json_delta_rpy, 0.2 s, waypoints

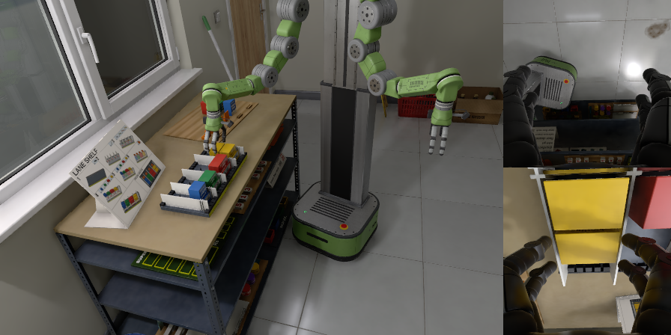R 595 -314 102, 3 -9 -100, 95 30 0, 81, tips 18 -49 147, 18 49 147, -18 49 147, -18 -49 147. L 213 528 143, 0 0 -100, 97 26 0, 126, tips 18 74 147, 18 -74 147, -18 -74 147, -18 74 147. Base. Camera 1617 781 957, -62 -55 -56, -60 79 -10

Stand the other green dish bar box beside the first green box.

{"right": {"position": {"x": -101.3, "y": -98.7, "z": 33.7}, "rotation": {"roll": 0.5, "pitch": 0.3, "yaw": -0.5}, "grip": 0.70, "thumb": {"thumb_x": 0.0, "thumb_y": -3.6, "thumb_z": 0.0}, "index": {"index_x": 0.0, "index_y": 3.5, "index_z": 0.0}, "middle": {"middle_x": 0.0, "middle_y": 3.6, "middle_z": 0.0}, "ring": {"ring_x": 0.0, "ring_y": -3.7, "ring_z": 0.0}}, "left": {"position": {"x": -0.4, "y": 0.0, "z": 0.6}, "rotation": {"roll": -0.1, "pitch": -0.1, "yaw": -0.6}}, "base": {"forward": 0.4, "left": 0.1, "turn_left": 0.0}}
